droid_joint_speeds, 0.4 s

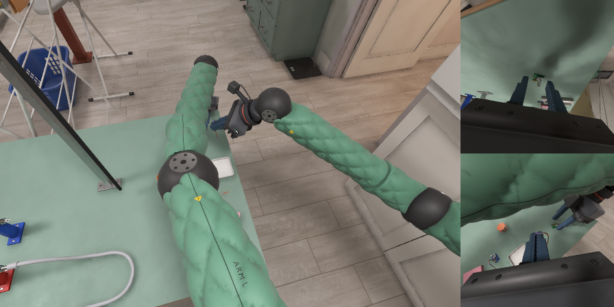R joints 53 -1 -52 83 -133 64 -5, 848 335 143, 33 69 -64, 91 -42 0, 2. L joints 77 21 -87 33 78 -116 -9, 952 388 22, -58 22 -79, -35 -94 0, 36. Torso joints 642. Camera 367 365 702, 55 -9 -83, -14 -99 2

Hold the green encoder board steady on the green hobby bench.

[0.00, 0.00, 0.00, 0.00, 0.00, 0.00, 0.00, 1.00, 0.00, 0.01, 0.00, 0.00, 0.00, 0.00, 0.00, 0.67, 0.000]
